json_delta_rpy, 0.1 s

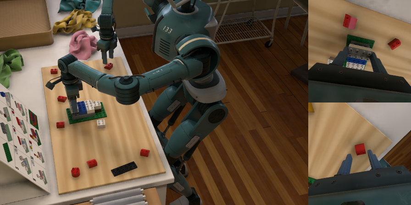R 321 -221 867, 0 -1 -100, -67 -74 1, 46. L 526 82 877, 0 0 -100, 5 -100 0, 63. Base. Camera 584 1429 2035, -22 -72 -66, -96 27 3

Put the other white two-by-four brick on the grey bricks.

{"left": {"position": {"x": -0.4, "y": 0.0, "z": -4.9}, "grip": 0.45}}
